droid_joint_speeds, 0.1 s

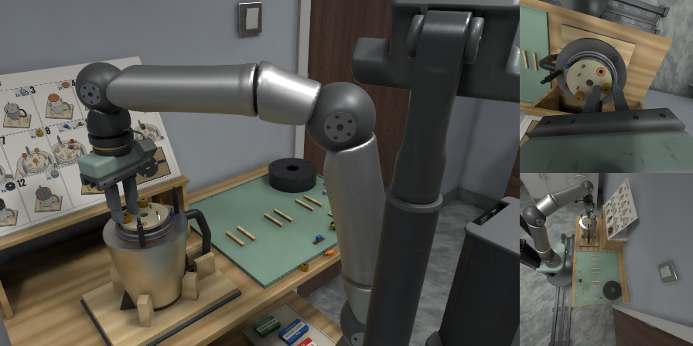R joints -23 8 19 83 -3 88 -158, 388 287 236, 0 0 -100, -34 94 0, 23. Torso joints 309. Base. Camera -241 482 620, 70 -56 -45, -63 -78 0

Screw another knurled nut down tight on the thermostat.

[0.00, 0.01, 0.00, -0.01, 0.00, 0.00, 0.00, 0.79, 0.000, 0.000, 0.000, 0.00]
